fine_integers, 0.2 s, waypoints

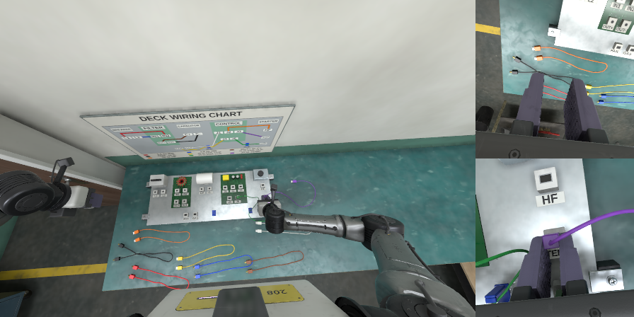R 299 -143 58, 53 1 -85, 0 -100 -1, 13. L 300 450 337, 0 0 -100, 0 -100 0, 24. Base. Head -4 69. Camera 216 -4 852, 36 -2 -93, -6 -100 0
29871,-14332,5793,-30133,-47,-8667,1275,29981,44988,33727,31410,40,38,2400,0,0,0,-635,12014

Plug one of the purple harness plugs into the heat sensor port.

29966,-14430,5294,-30216,-85,-8681,38,30030,44994,33742,31410,39,42,2400,0,18,1,-629,12011
